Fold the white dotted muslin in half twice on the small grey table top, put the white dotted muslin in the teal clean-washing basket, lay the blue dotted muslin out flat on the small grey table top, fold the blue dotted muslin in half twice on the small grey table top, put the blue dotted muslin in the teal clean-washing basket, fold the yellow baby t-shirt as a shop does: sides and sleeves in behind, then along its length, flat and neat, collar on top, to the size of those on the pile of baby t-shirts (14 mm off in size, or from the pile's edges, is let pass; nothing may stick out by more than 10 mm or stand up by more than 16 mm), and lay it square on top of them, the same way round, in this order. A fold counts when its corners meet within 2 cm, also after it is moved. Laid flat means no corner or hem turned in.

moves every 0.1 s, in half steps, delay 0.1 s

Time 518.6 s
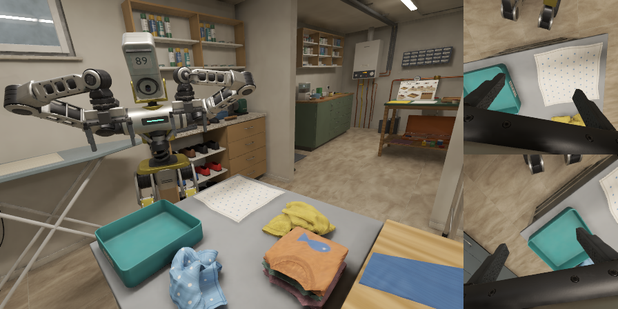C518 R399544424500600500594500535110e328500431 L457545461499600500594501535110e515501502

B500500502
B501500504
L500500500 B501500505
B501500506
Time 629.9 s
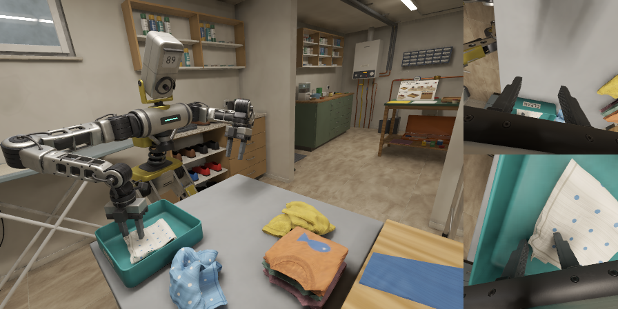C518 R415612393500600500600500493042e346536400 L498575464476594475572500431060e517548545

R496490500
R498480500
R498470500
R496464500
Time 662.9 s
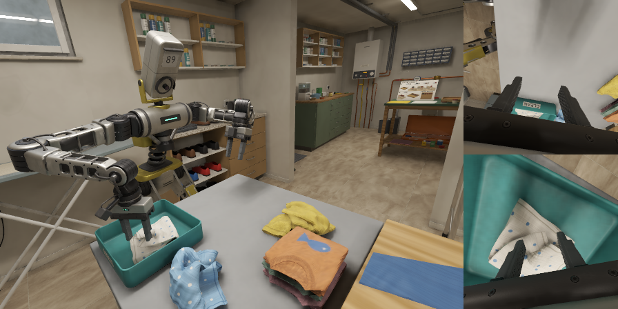C518 R424606384500600500401500511052e355538395 L498575464476594475572500431060e517548545

R502500500500516500500
R502498500500524500500
R502498500500528498500
R504500500500532498500
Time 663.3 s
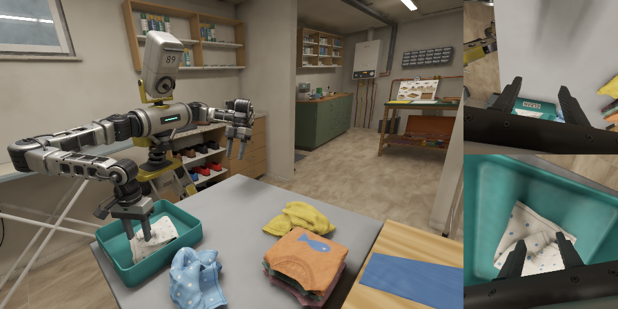C518 R425606384500600500404500526049e355538395 L498575464476594475572500431060e517548545

R504500500500534500497
R504500500500536500500
R504500500498536500500e506494496
R504498500498534500500
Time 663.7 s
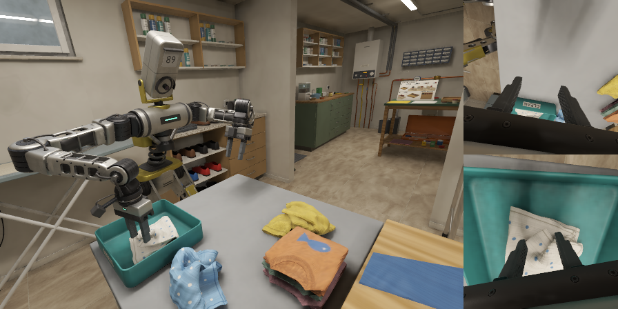C518 R426606384500600500414500551046e356537395 L498575464476594475572500431060e517548545

R504498500500534500500
R502500502500534500500
R504500500500534500497
R504500500500534500500
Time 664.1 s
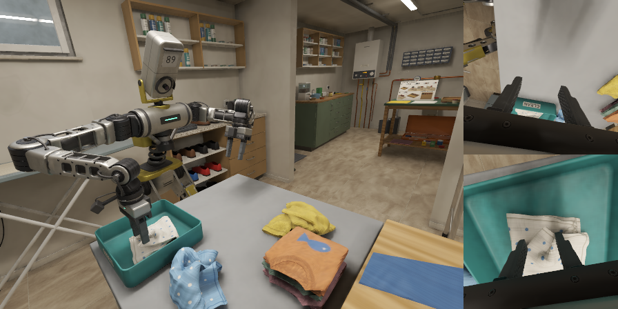C518 R426605384500600499429501571043e356537395 L498575464476594475572500431060e517548545

R504500500500534500500
R504498500500534500500
R504498500500536500500
R502500500500536500500
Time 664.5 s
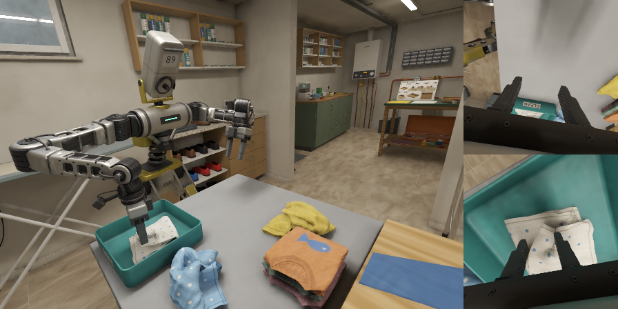C518 R427605384500600499450501587043e357538394 L498575464476594475572500431060e517548545

R502500500500534500496
R504500500500534500500
R504500500500534500500
R504500500500534500500
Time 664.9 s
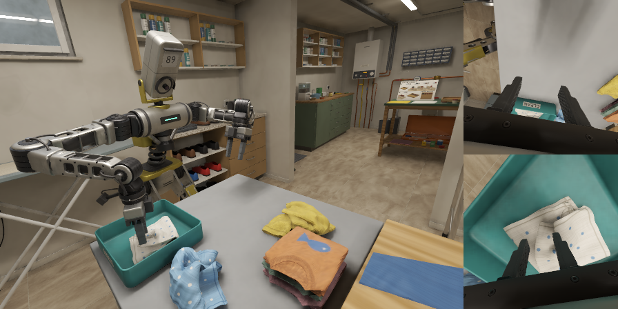C518 R428605383500600499475501597039e358538394 L498575464476594475572500431060e517548545

R504500500498534500500
R504500500498534498500
R504500502500534498497
R502506502500530500500
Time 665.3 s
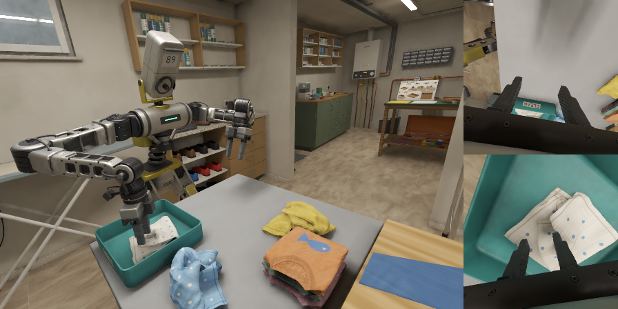C518 R429605383500600498500502600036e358538394 L498575464476594475572500431060e517548545

R502514500500522500500
R502520500500512500500
R500522500
R500518500
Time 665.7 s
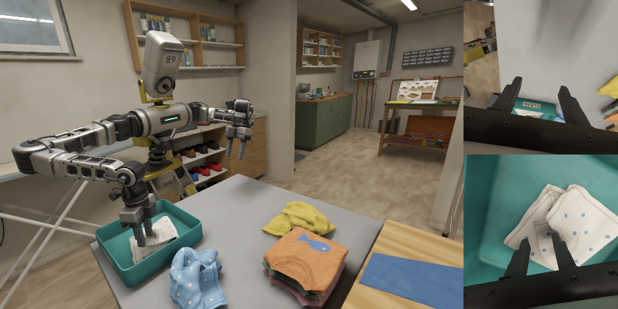C518 R429610384500600498511502599036e359539394 L498575464476594475572500431060e517548545

R500510500
R500506500
R500508500
R500510500
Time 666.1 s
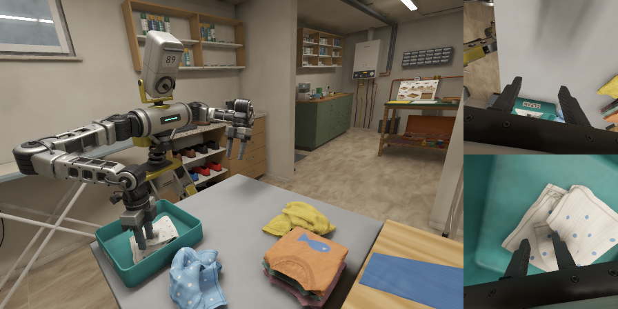C518 R429611384500600498511502599036e360540394 L498575464476594475572500431060e517548545

R500510500
R500506500
R500506500
hold
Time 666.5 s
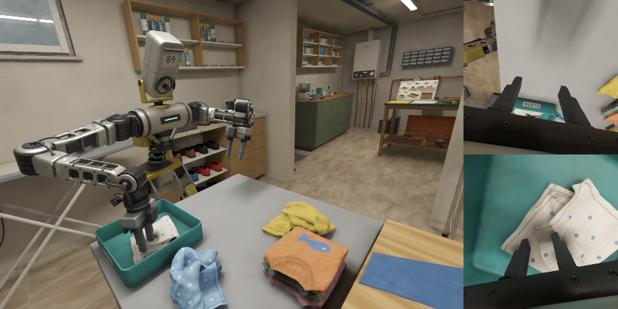C518 R429612384500600498511502599036e360540394 L498575464476594475572500431060e517548545

hold
hold
R500502500506500500500
R500502500510500500493
R500502502508500500500
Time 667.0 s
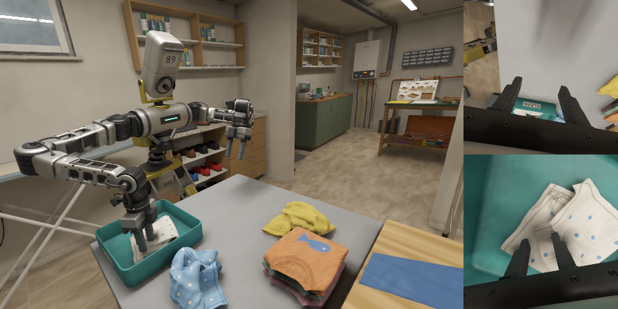C518 R429612384500600501511499599036e360540394 L498575464476594475572500431060e517548545

R500502504504500500490
R500502504
R500500504500500500497
R500500506
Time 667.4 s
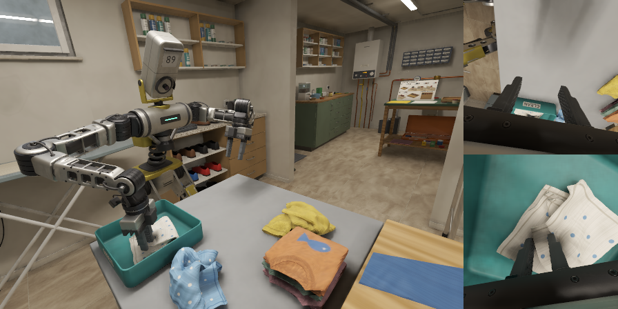C518 R429613384500600504511496599021e360540394 L498575464476594475572500431060e517548545

R500502506502500500496
R500502506
R500500506502500500495
R500500506
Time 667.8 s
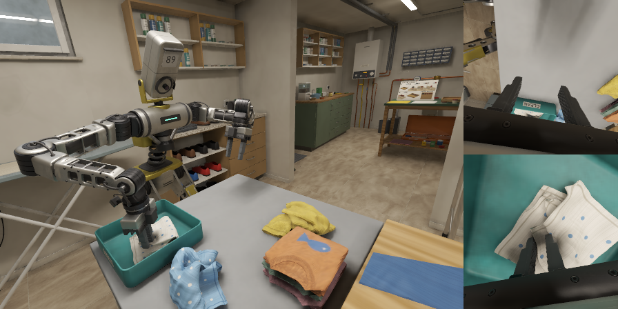C518 R429613386500600506511494599012e360540394 L498575464476594475572500431060e517548545

R500502504500500500497
R502502504
R500500506500500500497
hold
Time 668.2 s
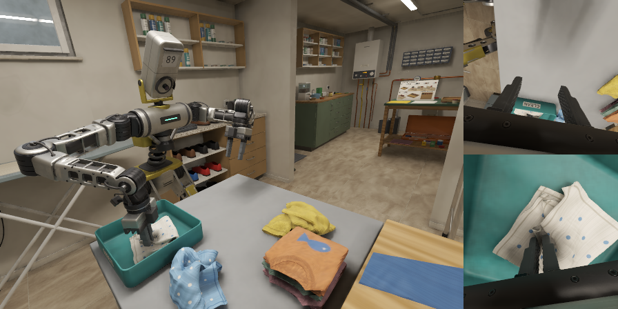C518 R430613387500600506511494599002e360540394 L498575464476594475572500431060e517548545

R500500502500500500505
hold
R502500502500500500495
hold
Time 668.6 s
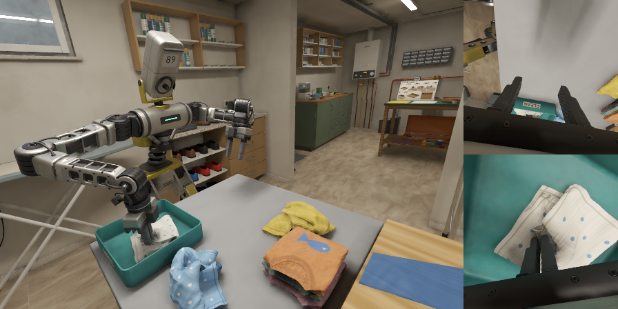C518 R430612387500600506511494599005e360540394 L498575464476594475572500431060e517548545

R500500500
hold
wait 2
R500498498498500500500
R500494496498498500500
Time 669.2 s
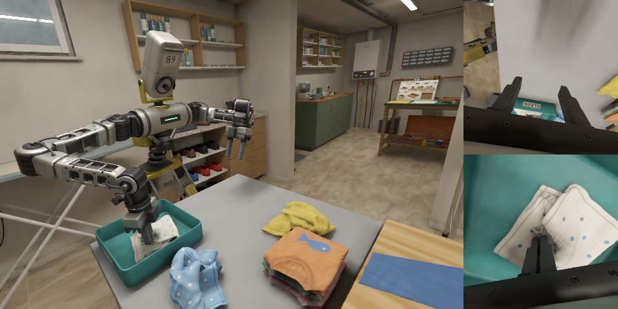C518 R430612387500600505511495599002e360540394 L498575464476594475572500431060e517548545

R500490496496498500500
R500488496496498500500
R502488494496496500500
R502488492494496500500
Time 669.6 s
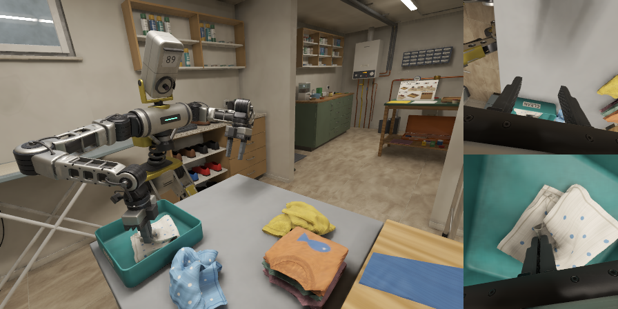C518 R430610386500600503509497600002e360540394 L498575464476594475572500431060e517548545

R502490494
R500492496496498500500
hold
hold
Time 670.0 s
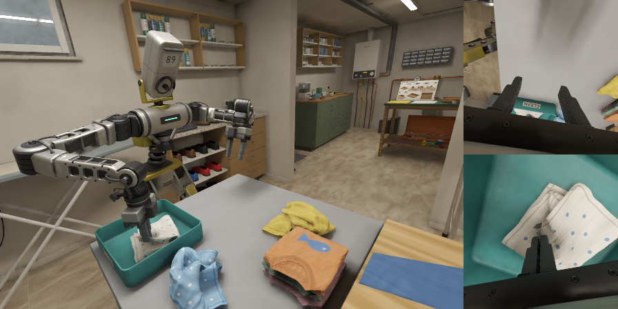C518 R430608385500600500507500600002e360539394 L498575464476594475572500431060e517548545

hold
R500498498502496500500
R500496494502490500500e500490498
R500496492504486500500
R499496488504484500500
